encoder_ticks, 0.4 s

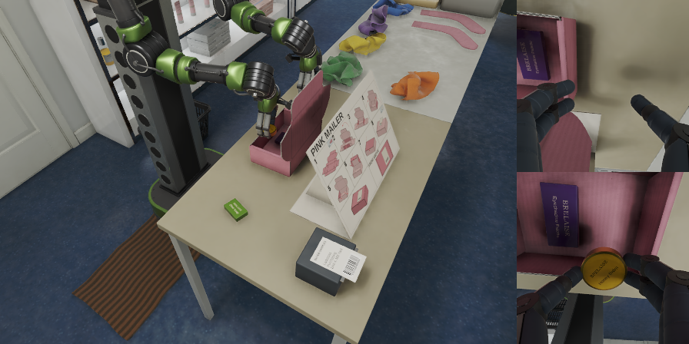R joints -12 4 88 40 -92 93, 462 -69 870, -2 -1 -100, 19 -98 0, 43, tips 0 -30 145, 12 30 147, -12 30 147. L joints -19 6 90 -40 -103 -74, 503 151 898, 11 0 -99, -2 100 0, 64, tips 0 41 146, 12 -39 147, -12 -40 147. Torso joints 749. Base. Camera 935 -807 1597, -40 56 -73, 84 54 -5
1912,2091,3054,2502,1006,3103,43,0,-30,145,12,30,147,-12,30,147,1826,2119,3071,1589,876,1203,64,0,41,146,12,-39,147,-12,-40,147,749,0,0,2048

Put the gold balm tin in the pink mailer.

1910,2101,2988,2502,1050,3070,29,0,-19,143,12,21,144,-12,22,145,1826,2120,3068,1590,877,1204,64,0,41,146,12,-40,147,-12,-40,147,748,0,0,2048
